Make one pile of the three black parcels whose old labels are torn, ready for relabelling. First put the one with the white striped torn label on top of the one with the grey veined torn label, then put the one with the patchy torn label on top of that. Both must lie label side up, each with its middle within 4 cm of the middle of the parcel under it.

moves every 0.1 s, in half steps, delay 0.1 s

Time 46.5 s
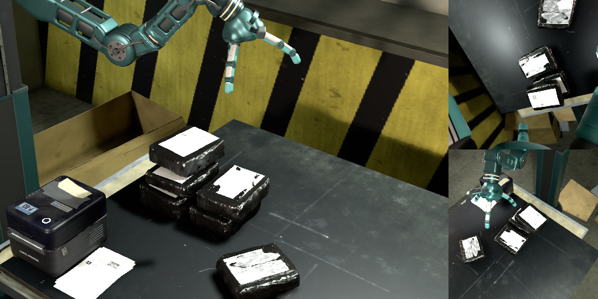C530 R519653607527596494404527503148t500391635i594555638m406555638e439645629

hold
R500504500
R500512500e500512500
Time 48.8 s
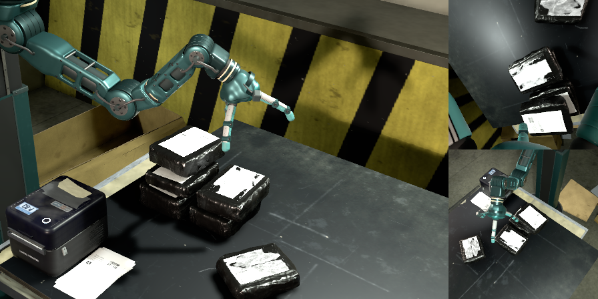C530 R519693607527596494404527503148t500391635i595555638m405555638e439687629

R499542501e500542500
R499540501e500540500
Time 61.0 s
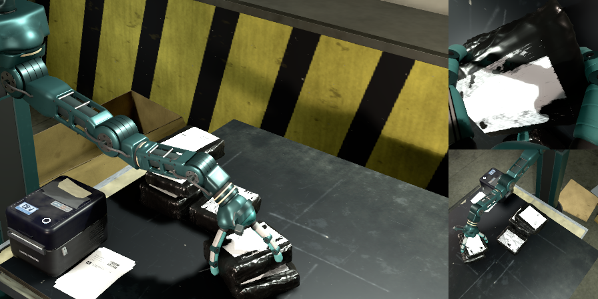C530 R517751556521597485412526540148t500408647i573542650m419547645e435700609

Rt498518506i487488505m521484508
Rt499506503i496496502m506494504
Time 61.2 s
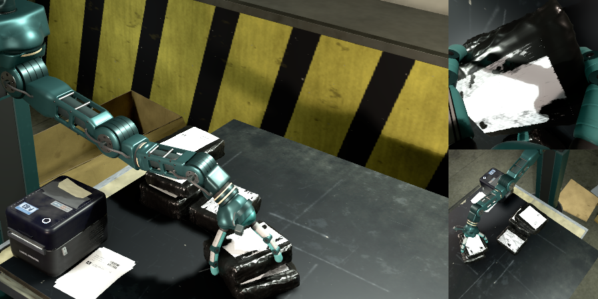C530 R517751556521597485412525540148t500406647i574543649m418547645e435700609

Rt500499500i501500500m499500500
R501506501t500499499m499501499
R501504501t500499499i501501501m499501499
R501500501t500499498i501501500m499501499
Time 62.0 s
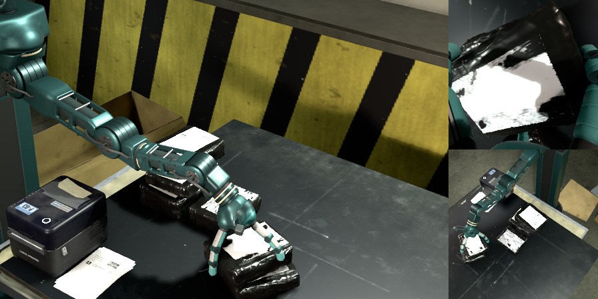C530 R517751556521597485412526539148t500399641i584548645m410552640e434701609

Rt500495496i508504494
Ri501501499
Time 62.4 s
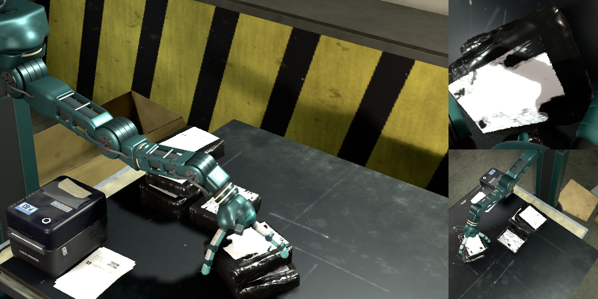C530 R517750556521597485412526539148t500391635i594555637m406554638e434700609

R500458500e500456500
R500448500e500450500
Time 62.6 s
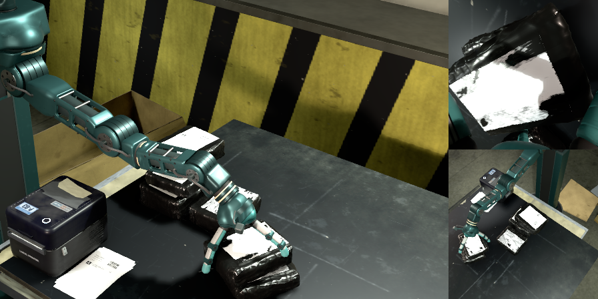C530 R517747556521597485412526540148t500391635i594554637m406554638e434696609

R500440500e500450500
R500444500e500452500
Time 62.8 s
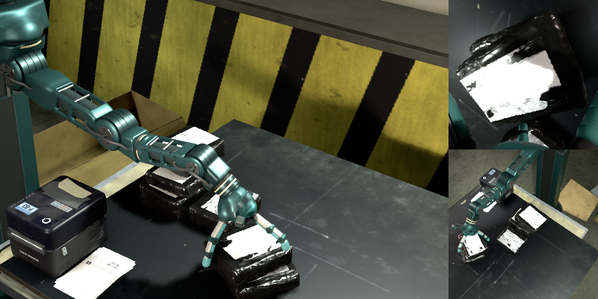C530 R517742556521597485412526539148t500391635i594554637m406554638e435691609

R500450500e500454500
R500454500e500454500
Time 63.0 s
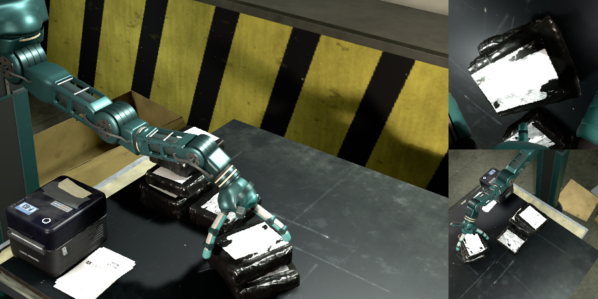C530 R517736556521597485412526539148t500391635i594554637m406554638e435686609

R500456500e500456500
R500462500e500458500
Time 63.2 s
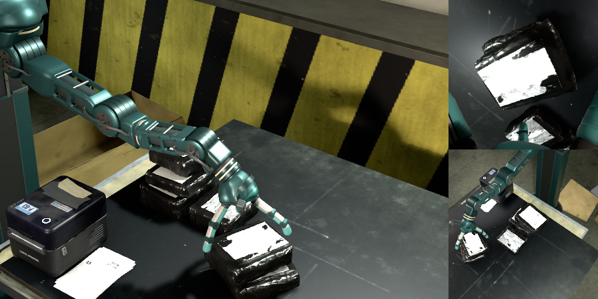C530 R517731556521597485412526539148t500391635i594554637m406554638e435681609

R499476501e500462500
Re500482500
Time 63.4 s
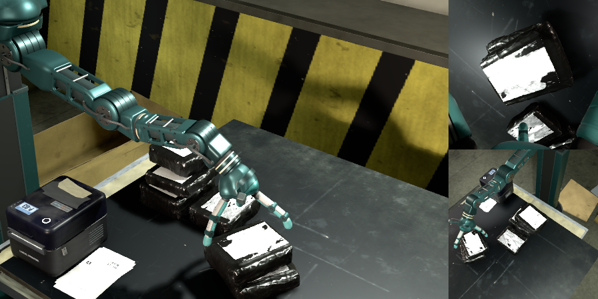C530 R517727556521597485412526540148t500391635i594554637m406554638e435677609

R500500500
hold
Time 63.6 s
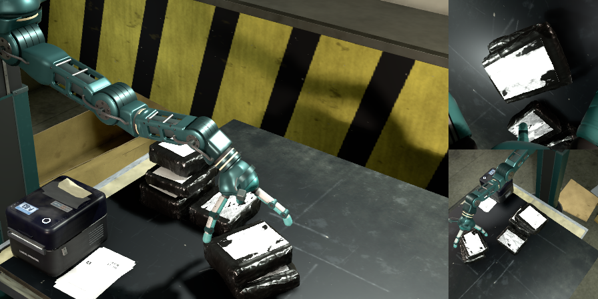C530 R517727556521597485412526540148t500391635i594554637m406554638e434677609

hold
hold
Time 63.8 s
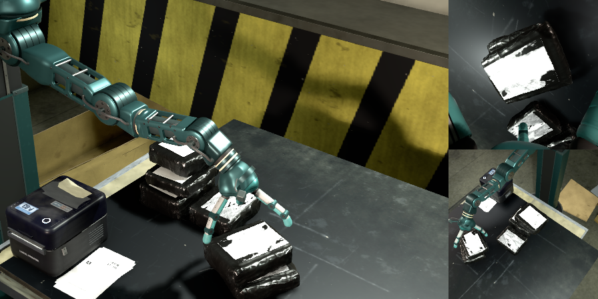C530 R517727556521597485412526540148t500391635i594554637m406554638e434677609

R502500515497494500500
R504502534492488500500
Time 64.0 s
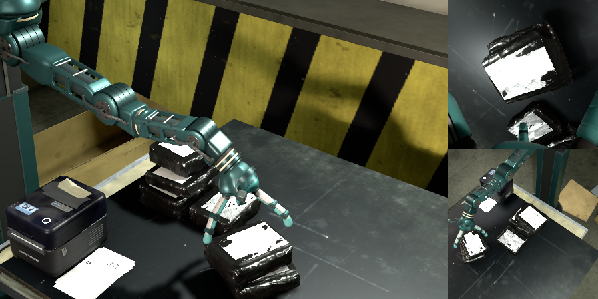C530 R517727556521597485412526539148t500391635i594554637m406554638e434678609

R506510558486480501500
R508510573482474499500
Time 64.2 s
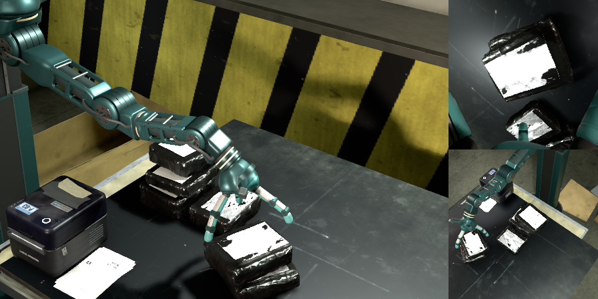C530 R518727560522596483410527534148t500391635i594554637m406554638e433687613

R509512585479470499500
R509512587477468501500
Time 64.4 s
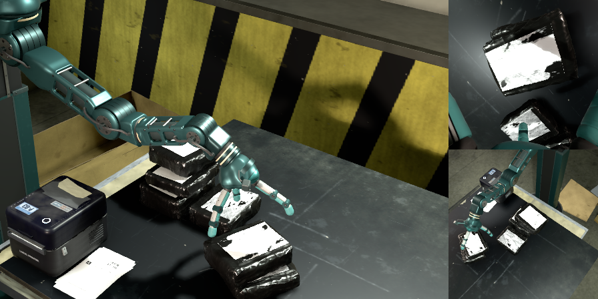C530 R519729568525594478407529522148t500391635i594554637m406554638e432697618

R509512590477468501500
R510512589477468504500
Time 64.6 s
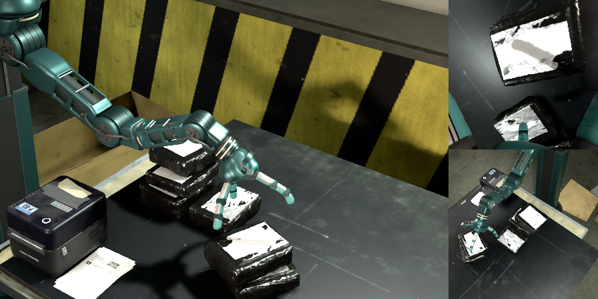C530 R519730577527592473405530509148t500391635i594554637m406554638e430703624

R509514587477470504500
R510516583476472502500
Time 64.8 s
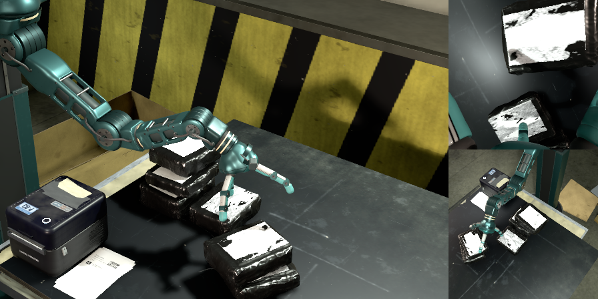C530 R520731586529590469405530496148t500391635i594554637m406554638e429708629

R507528575476476502500
R506536561479480502500
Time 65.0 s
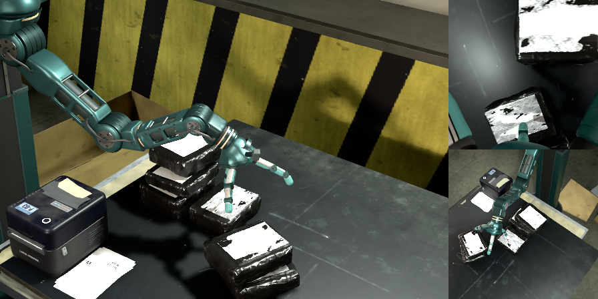C530 R521733594532587464405528484148t500391635i594554637m406554638e428712634

R504544534m499500499
R502542513497496500500
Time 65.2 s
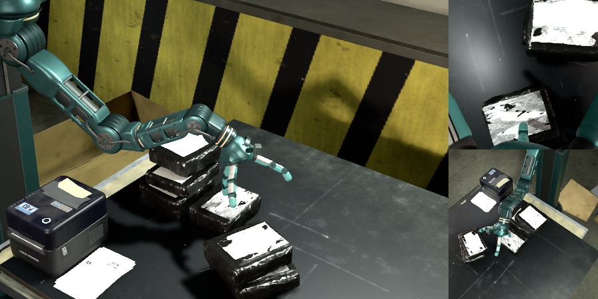C530 R522737600534585460407526476148t500391635i594554637m406554638e426715637

R500534500
R499526499
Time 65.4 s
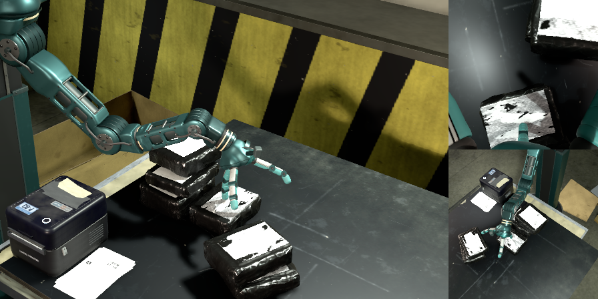C530 R522740601534585460407526476148t500391635i594554637m406554637e426716637

R499530499
R500538497
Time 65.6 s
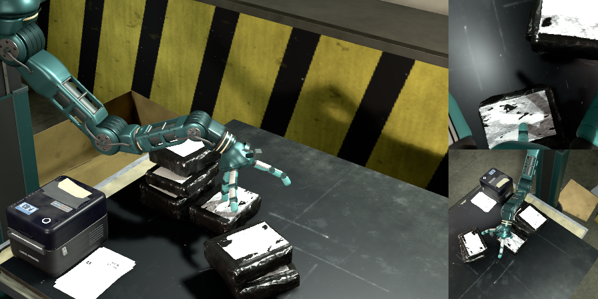C530 R522741601534585461407527476148t500391635i594554637m406554638e426715637

R507542493
R514542485m498501499
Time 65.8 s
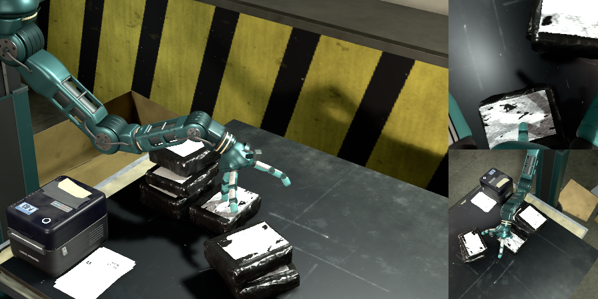C530 R522741600534586462406526476148t500391635i594554637m407554638e427714636

R522540477m498501499
R530538471
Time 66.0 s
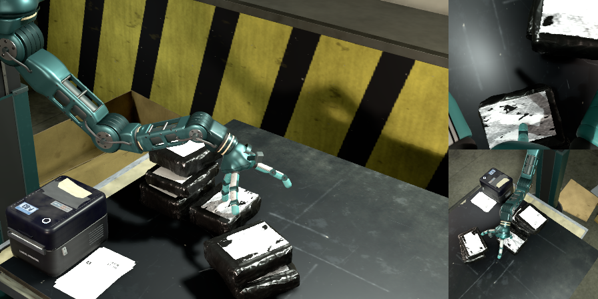C530 R523742599532587464406525476148t500391635i594554637m403556635e429711635

R534534466m504498503
R537528463m508495507
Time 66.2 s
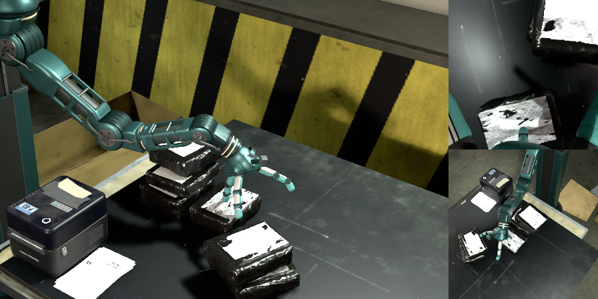C530 R526743597531588465406524476148t500391635i594554637m397559630e431707633

R537524460m511494509
R534518463m512493510
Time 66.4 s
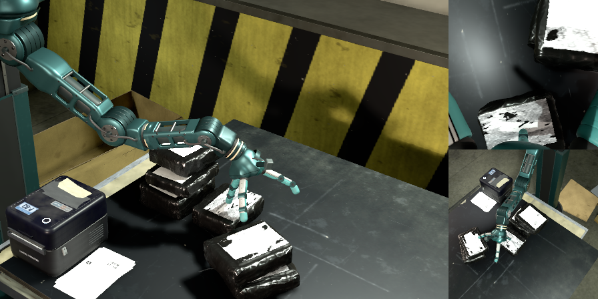C530 R529743594531588465406524476148t500391635i594554637m397559630e434702631

R523498472m514492510
R511478485m514492509
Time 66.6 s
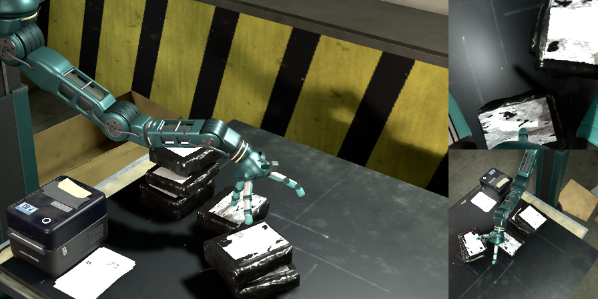C530 R532743592531588465406524477148t500391635i594554637m400558633e436699630

R497472500496504493500m511494507
R484474518510506498500m499500500
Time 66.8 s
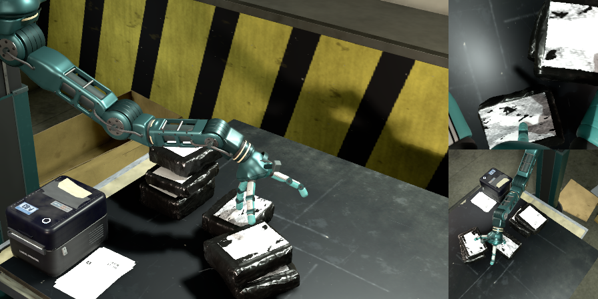C530 R533740590532587462406525476148t500391635i594554637m411551640e435701631

R466494534524510503500m494503497
R456512541530514506500m494504496
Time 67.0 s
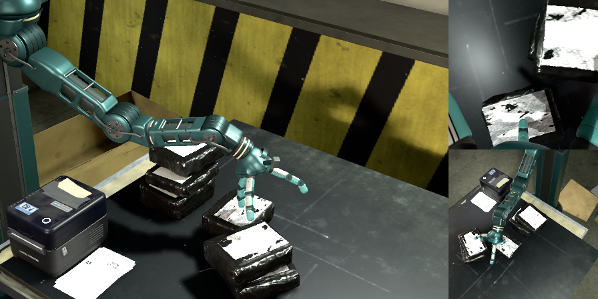C530 R530738593531589466405525480148t500391635i594554637m411552641e434703631

R452528546533516509500
R454534547534516510500
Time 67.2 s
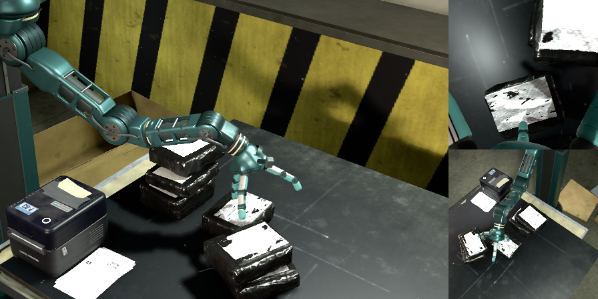C530 R525740598527593475404525488148t500391635i594554637m407554638e431707632

R455538545533516512500
R458538540531514510500
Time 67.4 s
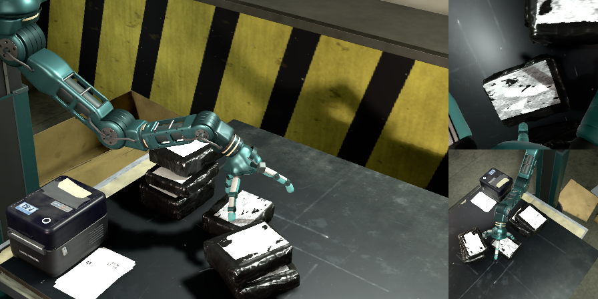C530 R520744603523596485403523496148t500391635i594554637m406554638e429710633

R467530529523512508500
R477522519516508507500
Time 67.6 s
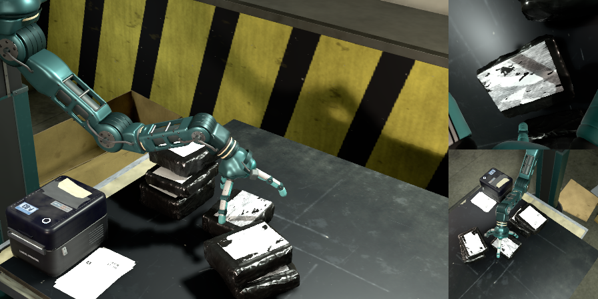C530 R515749607519598496402519505148t500391635i594554637m406554638e427712633

hold
R497504503504502501500
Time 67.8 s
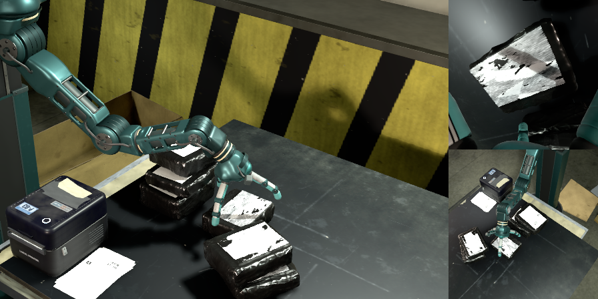C530 R514750609517599498402517507148t500391635i594554637m406554638e427713633

hold
R500500500500500500500
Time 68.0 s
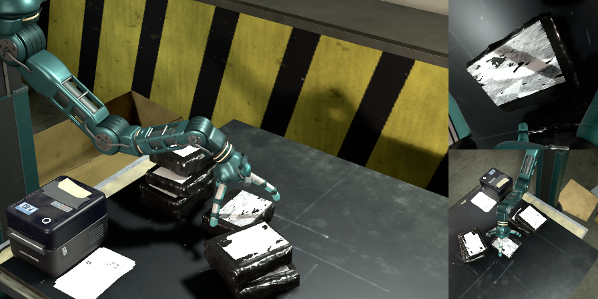C530 R514750609517599499402517508148t500391635i594554637m406554638e427713633

R500502500t500504504i497498502m503498502
R504514496t500503503i497498503m503498503
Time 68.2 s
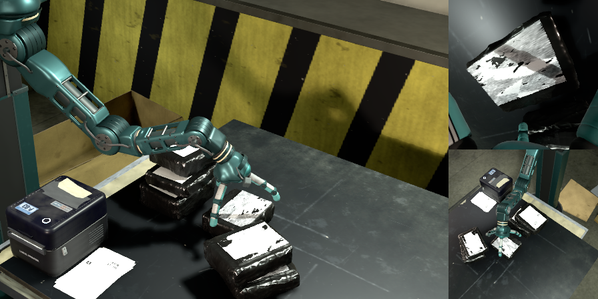C530 R514750609517599499402517507148t500391635i594554637m406554638e427713633

R507530493t500509506i489494508m511493508
R507542493t500502501i498499501m502499501
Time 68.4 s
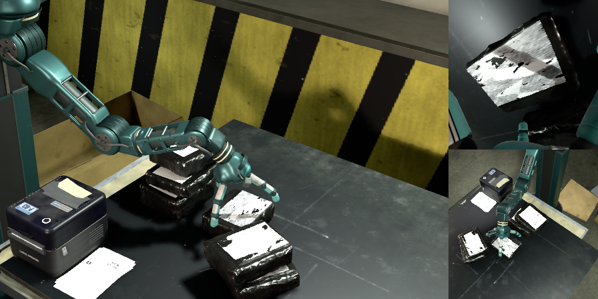C530 R514752608517599499402517507148t500394638i592553639m409553640e427712633

R503546497t500506503i492495505m508496505
R500544500t500499500i502501497m497502497
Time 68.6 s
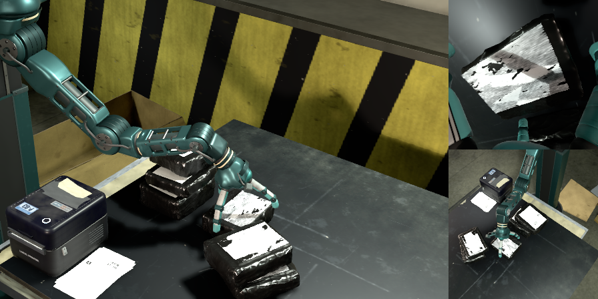C530 R515756608517599499402517507148t500398640i588551642m413550643e427713633

R500538500t500498499i503502497m496502497
R500524500m495503496
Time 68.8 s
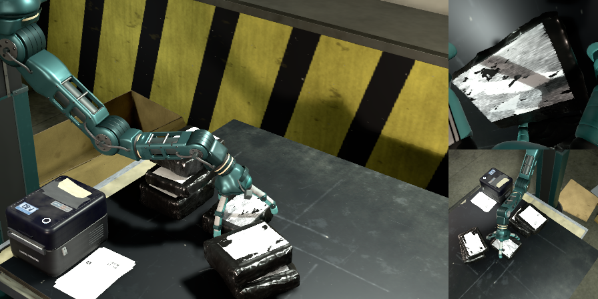C530 R515761608517599499402517507148t500399641i586550642m413550642e426713633

Rm497502498
Rm499500499
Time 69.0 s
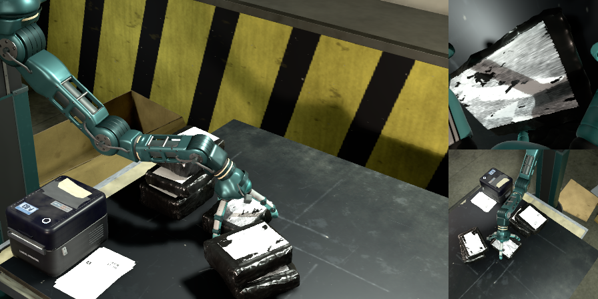C530 R515763608517599499402517507148t500396639i589552640m409552640e426713633

hold
Rt500503503i497498502m502499501
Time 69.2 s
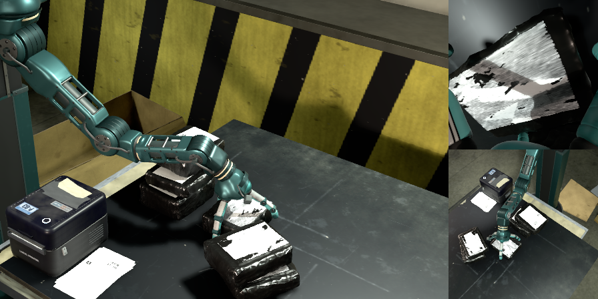C530 R515763608517599499402517507148t500396639i590552640m410552640e426714633

Rt500505504i495497504m505497504
Rt500505504
Rt500505503i496498503m501500500
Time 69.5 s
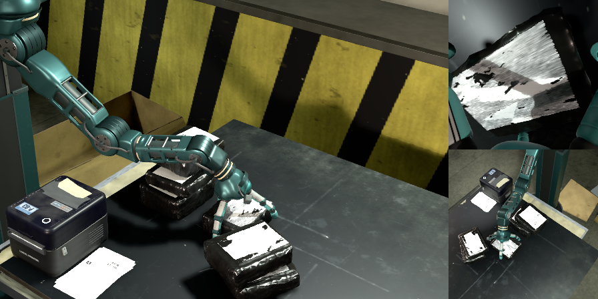C530 R515763608517599499402517507148t500400642i586550642m411551641e426714633

Rt500504503i496498504m498501499
Ri496498503m498501498
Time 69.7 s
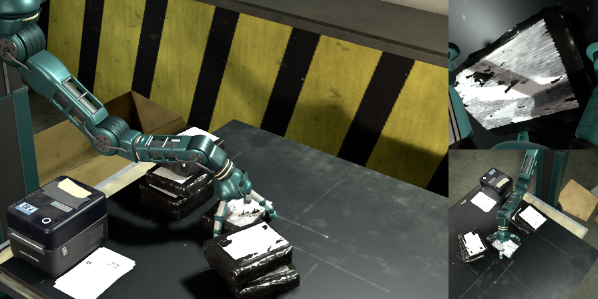C530 R515763608517599499402517507148t500403644i584549644m412551641e426714633

Rt500503502i496497503
Rt500503502i495497503
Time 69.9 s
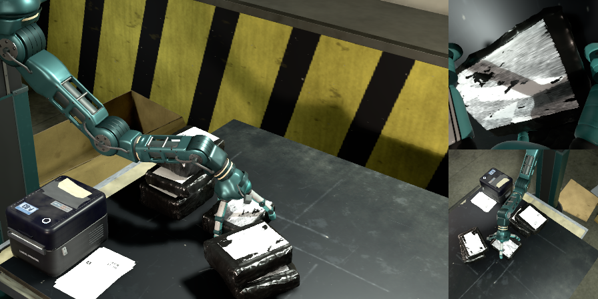C530 R515763608517599499402517507148t500404645i582547646m411552640e426714633

Rt500503502i496498503
Rt500503502i497498503
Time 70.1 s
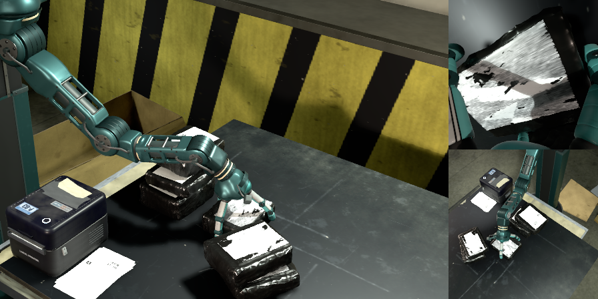C530 R515763608517599499402517507148t500407647i579546648m411551640e426714633

Ri501500500
Rt500502501
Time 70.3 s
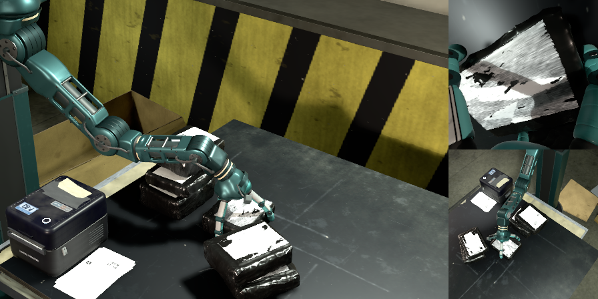C530 R515763608517599499402517507148t500409648i580546648m411551640e426714633

Rt500502501
Rt500502502
hold
Rt500502502
Rt500498499i498499501m501500501
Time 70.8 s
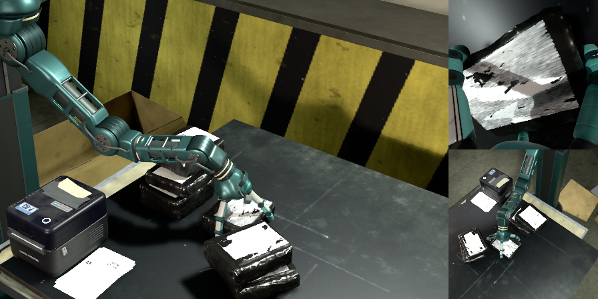C530 R515763608517599499402517507148t500410650i580546648m411551640e426714633

Rt500508502i486492506m511493507
Rt500518504i473484508m523487511
Rt500526506i464479508m532482512
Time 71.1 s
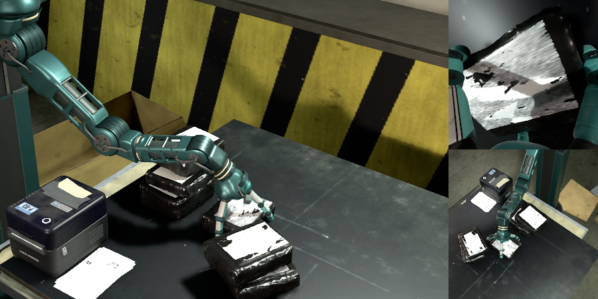C530 R515763608517599499402517507148t500413650i573542651m415549643e426714633

Ri469482507
Rt500524505i471483506
Ri472484506m528483510
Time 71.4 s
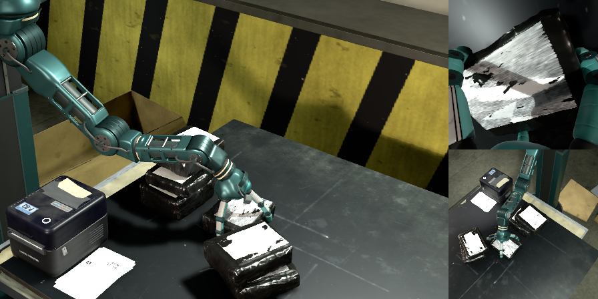C530 R515763608517599499402517507148t500414650i571541651m416548643e426713633

Rm528483510
Rt500524506m528483510
Rt500525506m527483510
R501496501m527482510
R501488501i473483506m527482510
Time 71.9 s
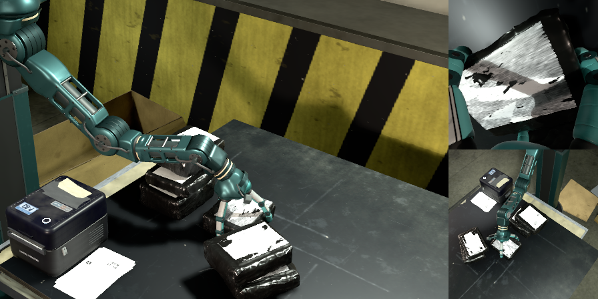C530 R515762608517599499402517507148t500413650i571541651m417548643e426713633

R501476499i473483506m526482510
R501466499i474483506m526482510
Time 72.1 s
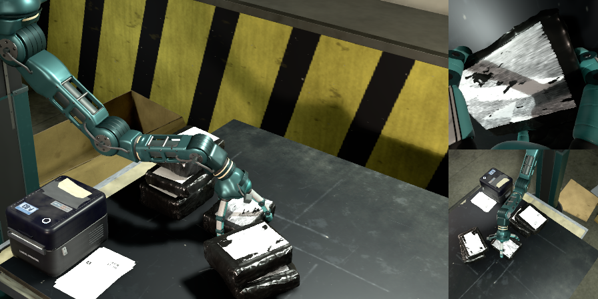C530 R515761608517599499402517507148t500413650i571541651m417548643e426713633

R499460499i474483506m526482510
R499458501t499526506i474483506m526481510
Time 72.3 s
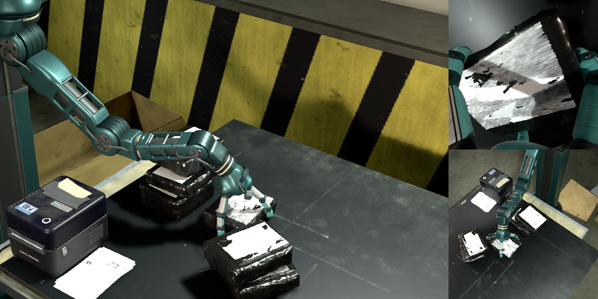C530 R515758608517599499402517507148t500414650i568539653m417548644e427713633

R500470500t499526506i479486504m526481510
Rt499526506i479486504m525480510
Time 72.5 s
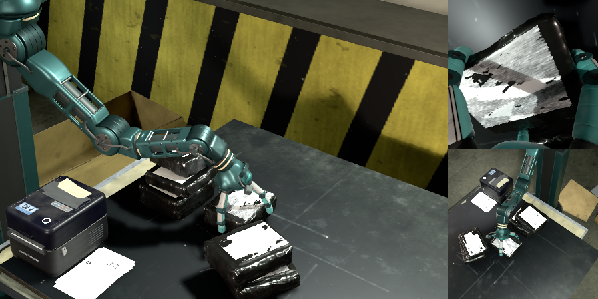C530 R515754608517599499402517507148t500414650i568539653m417548644e427713633

Rt499526506i479486504m525480510
Rt499526506i479486504m525479510
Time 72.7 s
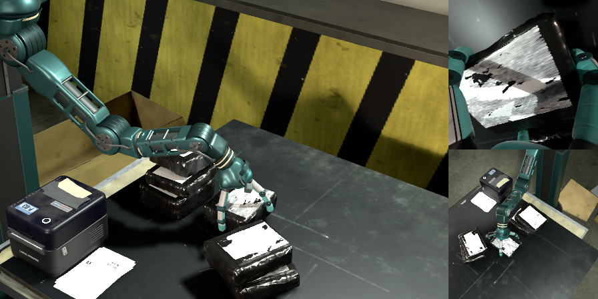C530 R515754608517599499402517507148t500414651i568539653m417548644e427712633

R500494500t499526506i480486504m525479510
R499480501t499527506i480486504m524479510
R499460504t499527506i480486504m524478510
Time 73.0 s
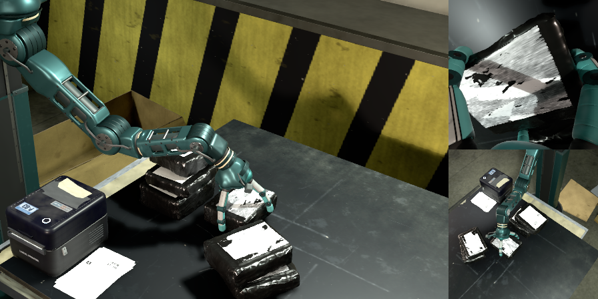C530 R515754608517599499402517507148t500414651i568539653m417548644e427712633

R499438507t499527506i480486504m524478510
R499426507t498527506i481486504m524478510
